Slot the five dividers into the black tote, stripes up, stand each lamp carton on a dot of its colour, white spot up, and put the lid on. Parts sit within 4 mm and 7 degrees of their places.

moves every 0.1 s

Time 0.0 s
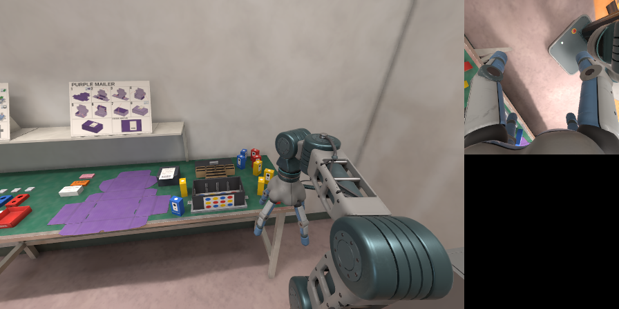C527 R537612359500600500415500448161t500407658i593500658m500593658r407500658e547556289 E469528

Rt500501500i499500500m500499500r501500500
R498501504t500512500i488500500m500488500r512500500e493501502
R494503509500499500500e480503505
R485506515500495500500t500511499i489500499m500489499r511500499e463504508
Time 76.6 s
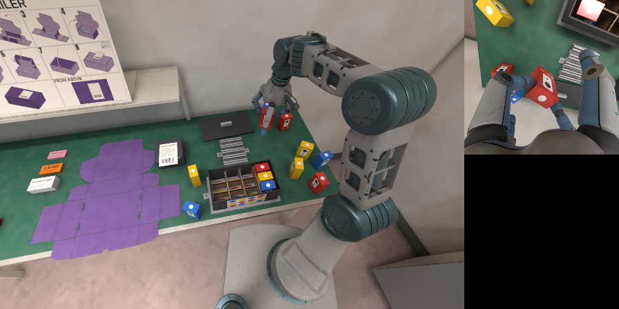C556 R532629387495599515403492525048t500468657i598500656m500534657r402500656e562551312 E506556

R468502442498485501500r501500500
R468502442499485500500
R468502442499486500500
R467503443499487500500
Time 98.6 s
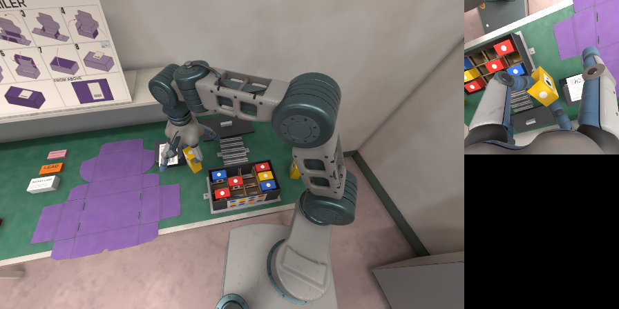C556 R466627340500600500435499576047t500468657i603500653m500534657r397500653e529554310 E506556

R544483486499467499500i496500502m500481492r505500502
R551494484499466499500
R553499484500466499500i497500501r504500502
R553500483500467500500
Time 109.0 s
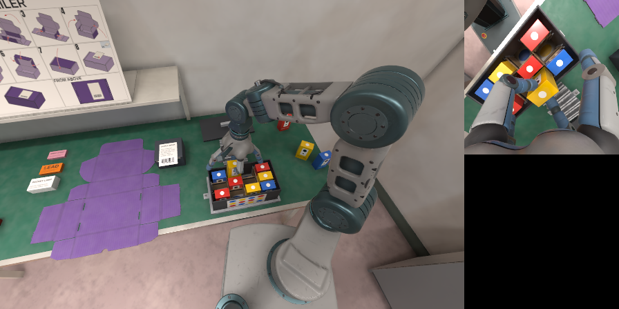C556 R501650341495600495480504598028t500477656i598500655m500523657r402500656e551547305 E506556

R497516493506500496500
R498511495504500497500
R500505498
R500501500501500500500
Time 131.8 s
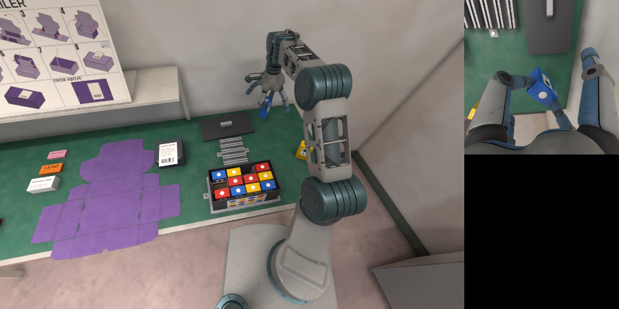C556 R536640418502600509559492580047t500467657i600500655m500534657r400500655e550565342 E506556

R483487443499520500500
R482490442499520500500
R482492442499519500500
R482494442498519501500
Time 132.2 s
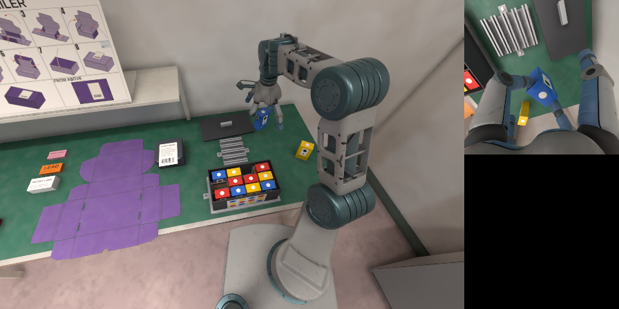C556 R529635393505600508579491560047t500467657i597500656m500534657r401500656e552553323 E506556

R482496442498519501500
R482497442499519500500
R481497442499519500500
R482498443498518500500
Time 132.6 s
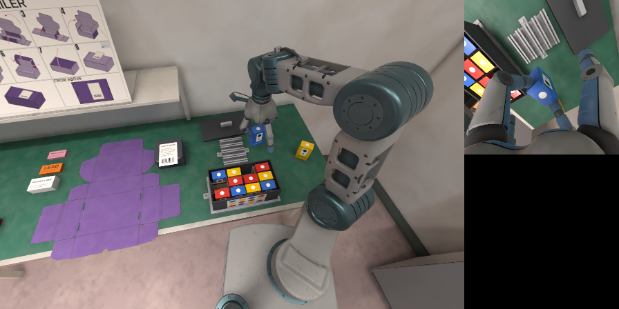C556 R522634368506600507593492536047t500467657i597500656m500534657r402500656e555546306 E506556

R484500447498514500500
R485500453499509500500
R487500462499506500500
R490500470
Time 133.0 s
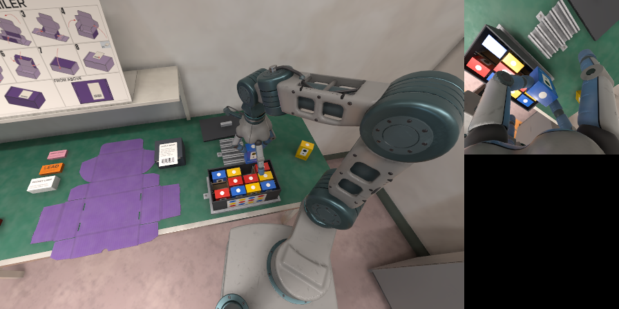C556 R517634350507600506597492522047t500467657i597500656m500534657r402500656e560544297 E506556

R493500479
R495499487499501501500
hold
R499500499499500500500
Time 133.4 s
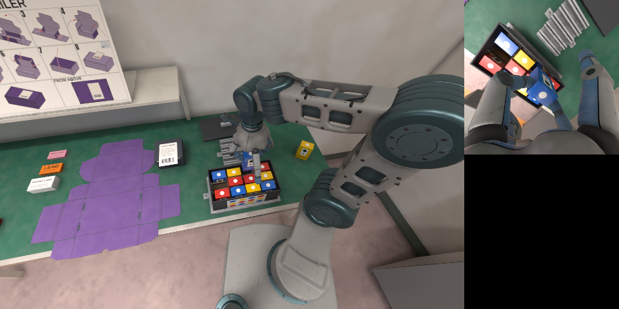C556 R514634342506600505598493519047t500467657i597500656m500534657r402500656e562544295 E506556

hold
hold
R501503503497499503500
R503509506493498505500
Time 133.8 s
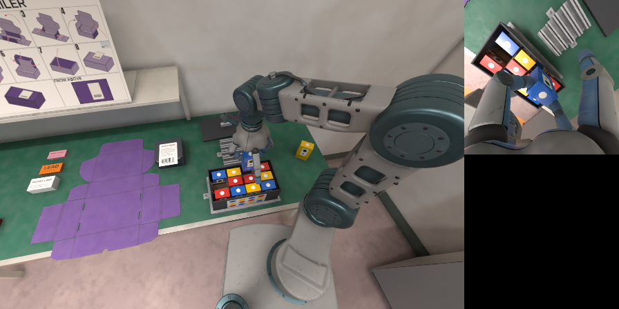C556 R514634342505600503598494520047t500467657i597500656m500534657r402500656e561544296 E506556

R504517507492499506500
R503523505492499506500
R502522502495500504500
R501518501
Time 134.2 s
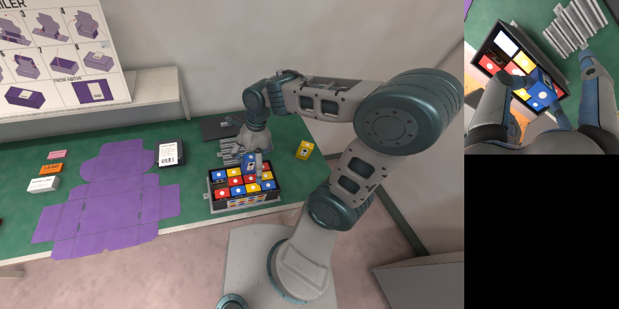C556 R515643344498600492598503521047t500467657i597500656m500534657r402500656e558545301 E506556

R502511502
R502505504
R500506501502500499500
R497510496505500497500
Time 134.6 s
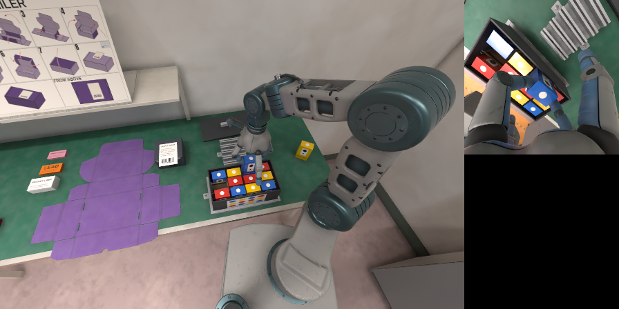C556 R515647345498600493598503521047t500467657i597500656m500534657r402500656e557545302 E506556

R495515492507500495500
R495518492508500495500
R497515494506500496500
R499509496504500497500
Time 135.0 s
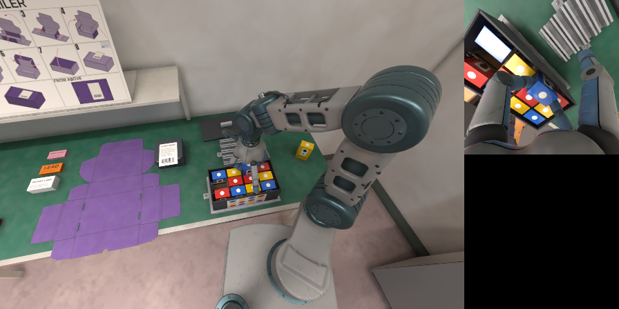C556 R514654342505600503598495521047t500467657i597500656m500534657r402500656e554545302 E506556

R499504498
hold
hold
hold
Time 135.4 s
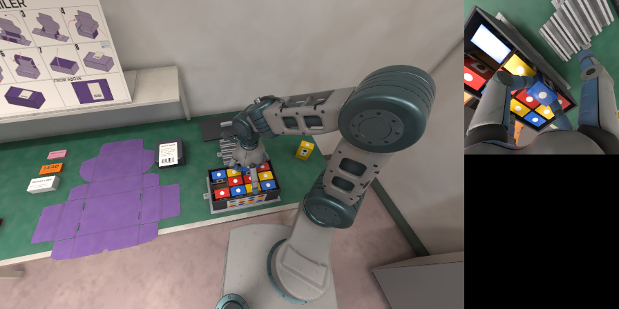C556 R514655342506600504598493521048t500467657i597500656m500534657r402500656e553545302 E506556

R500499500t500506498m500491497r501500500
Rt500499500m500499500r501500500
R500498500t500498500m500502500r499500500
R501497500t500496500m500504500r499500500
R503493501
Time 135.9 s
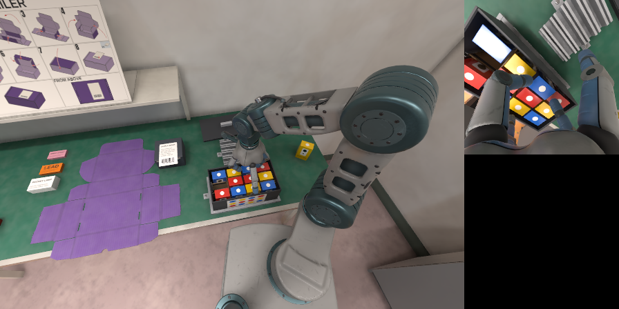C556 R514654342506600504598493521054t500464657i597500656m500537657r401500656e553545302 E506556

R508489503500498500500t500497500i505500498r496500498
R523491511500494501500t500498500i515500492m500502500r486500492
R539495518500489501500t500498500i515500491r485500491
R549498523499482501500i514500491r487500491
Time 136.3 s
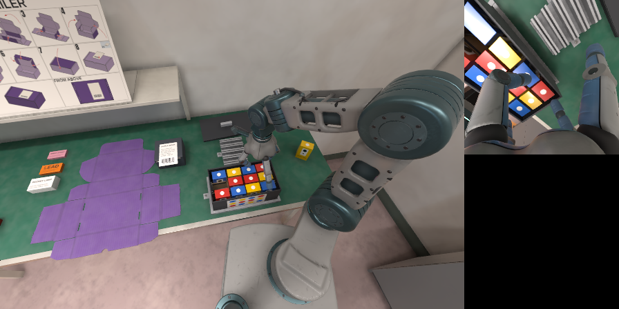C556 R525650348504600505594494533059t500461657i611500649m500539657r389500648e559545299 E506556

R552500524499477501500i511500491r490500492e521503497
R553500525498475501500i511500491r490500492e520504501
R554500525498474501500r492500493
R553500525499474500500i505500496
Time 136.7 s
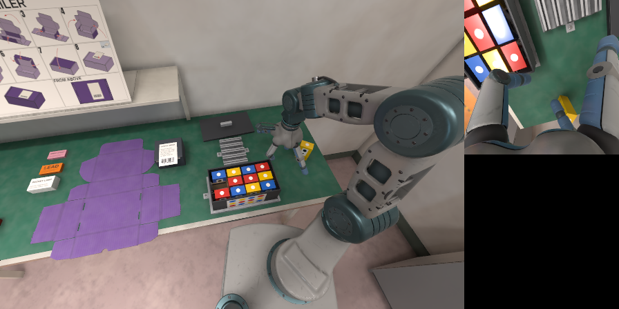C556 R548650358501600503576498565060t500460657i622500640m500539657r377500639e568546299 E506556

R552500525499475500500
R551500525499476500500
R549500524499477500500
R543501521499482500500
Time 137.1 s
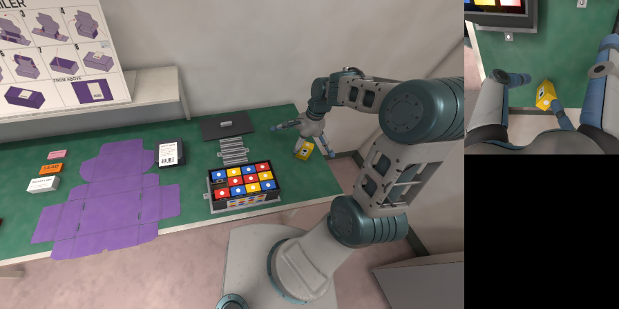C556 R569650369499600501549500587060t500460657i624500639m500539657r376500638e574549305 E506556

R536502517499488499500
R527506513500493499500
R518510509500496499500
R510510505
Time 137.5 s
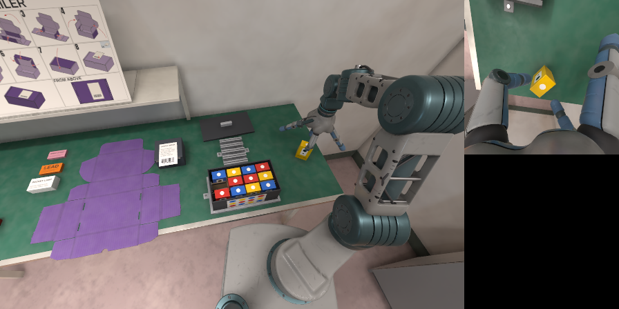C556 R580653373500600499540501592060t500460657i624500639m500539657r376500638e578552311 E506556

R503508502
R500504501
R500502500
hold
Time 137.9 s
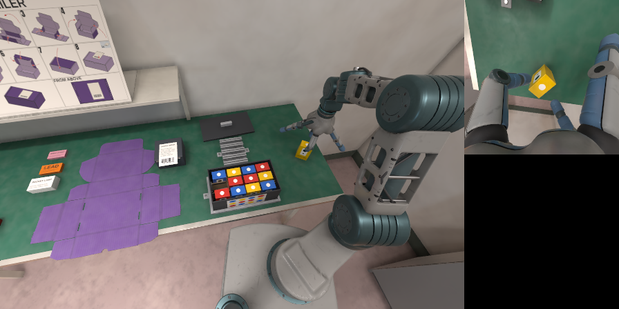C556 R580655374500600500540500592060t500460657i624500639m500539657r376500638e578552313 E506556

hold
R500509499t500505500m500495500
R500518499t500511500m500489500
R500517500t500511500m500489500
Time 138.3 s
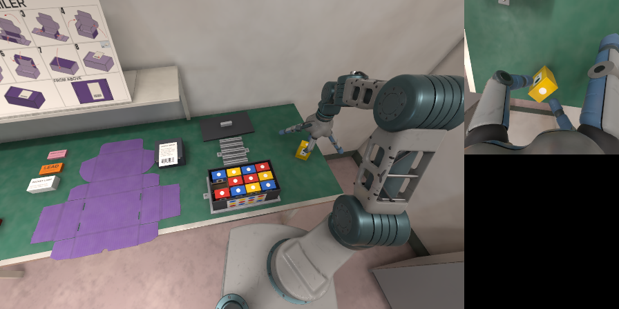C556 R580660374500600499540500592046t500468657i624500639m500533657r376500638e578553314 E506556

R500509500t500511500m500489500
R500503500t500511500m500489500
Rt500502499m500497499
Rt500504497i498500502m500491496r502500502
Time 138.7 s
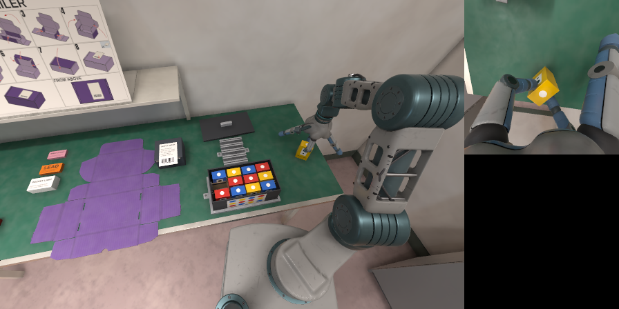C556 R580661374500600500540500592031t500476657i624500639m500525657r376500638e578554315 E506556

Rt500508495i495500505m500485492r506500505
R500499500t500511495i493500506m500483492r507500506
R500495500t500510496i492500506r507500506
R500489500i493500506m500485493r507500505
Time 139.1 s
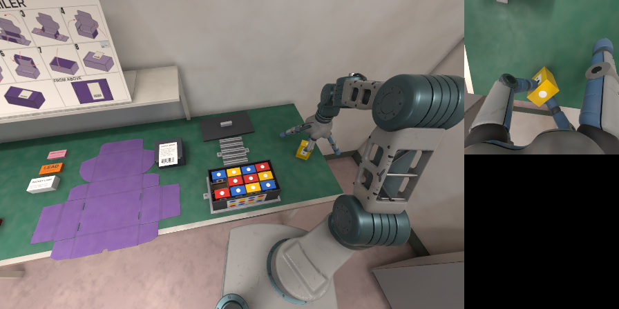C556 R580660374500600500540500592028t500477656i616500645m500523656r384500645e578554315 E506556

R499480499i493500505r507500505
R496472498500499500500i493500505r507500505
R488464495500497500500i494500504r507500505
R479459490500495500500i495500503r507500504
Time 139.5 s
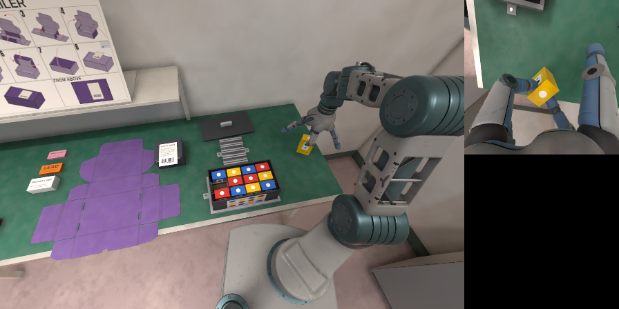C556 R577647372500600500538500593028t500477656i608500651m500523656r392500651e577550309 E506556

R467460483500492500500i496500502r504500502
R457465478499490500500
R450474475499488500500i496500502r504500502
R446482474499488501500i495500503r505500503
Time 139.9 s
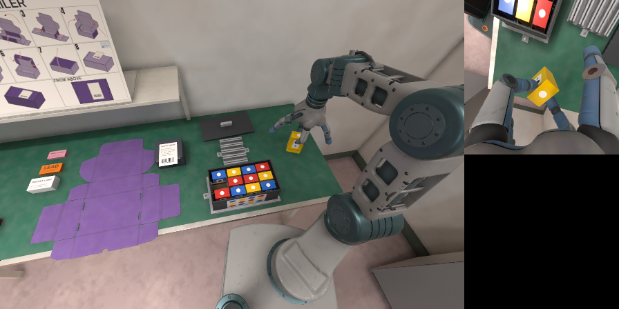C556 R558634363501600501523499597028t500477656i604500653m500523656r397500653e573546297 E506556

R444488472499488501500
R443492472499488500500
R442496471499488500500
R442498471499488501500
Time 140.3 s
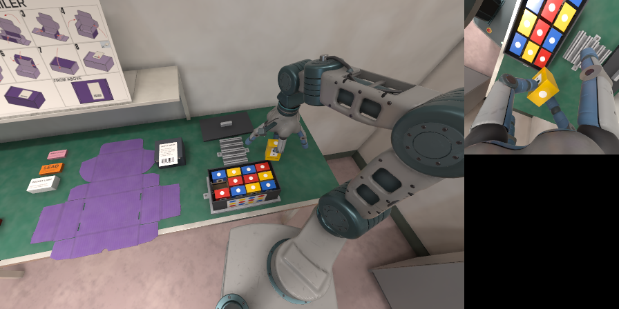C556 R534631351501600501506499600028t500477656i600500655m500523656r400500655e569544291 E506556

R443500472499488501500
R443500472499488501500
R443501472499488500500
R444501472500489500500
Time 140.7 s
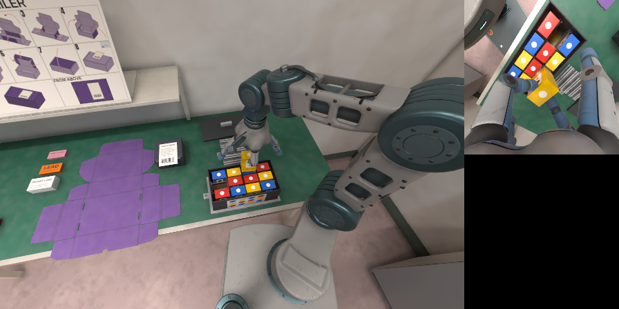C556 R510631339501600500489500599028t500477656i600500655m500523656r400500655e564544294 E506556

R447501474500491501500
R452502476499494501500
R461502481499497501500
R470502485500498501500
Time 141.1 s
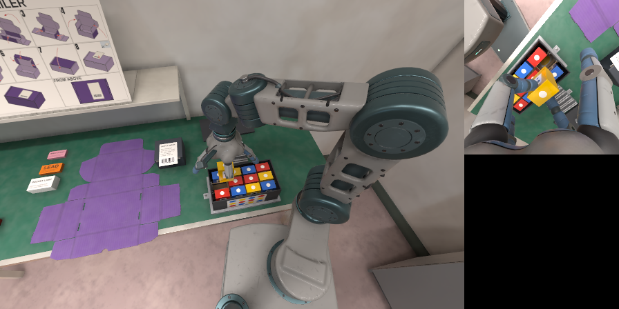C556 R492632329501600500481500598028t500477656i600500655m500523656r400500655e554544299 E506556

R480503490
R488503494
hold
R499500499
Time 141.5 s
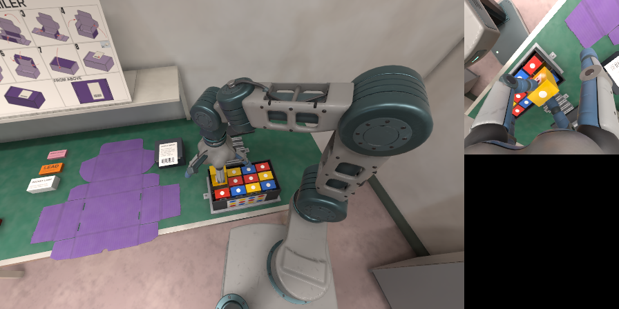C556 R487633327500600500481500598028t500477656i600500655m500523656r400500655e550545300 E507556

hold
hold
R497504502498499497500
R495510503495499495500
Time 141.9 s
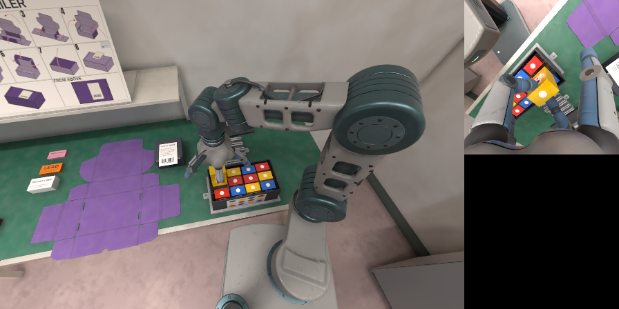C556 R486634327503600498480502598028t500477656i600500655m500523656r400500655e548545301 E506556

R494519504494500493500
R495524503495501493500
R497522501497500495500
R498517501
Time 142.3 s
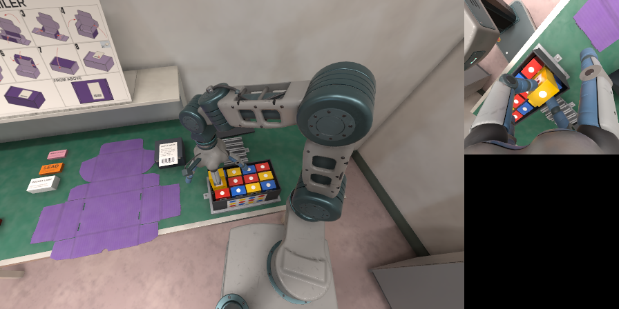C556 R485643328511599492481510598028t500477656i600500655m500523656r400500655e537547306 E507556

R499510502
R497505502
R499506500502500503500
R504510497504500505500
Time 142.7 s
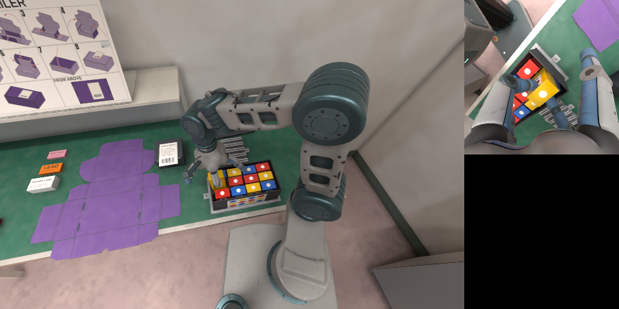C556 R484647328509599494481508598028t500477656i600500655m500523656r400500655e536547307 E507556

R509515495505500507500
R509518495505500508500
R506518496504500506500
R504514498502500504500
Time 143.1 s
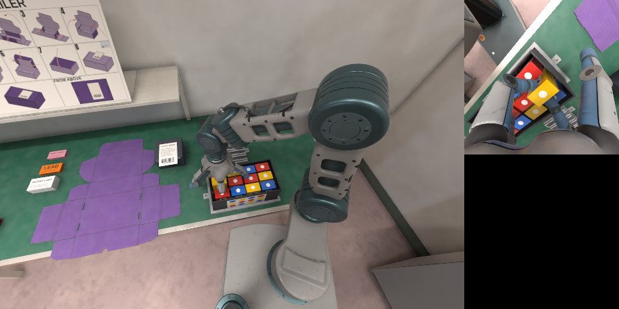C556 R487654327500600500480500598028t500477656i600500655m500523656r400500655e541546304 E506556

R502507499
hold
hold
R500500500
Rt500507498m500488495
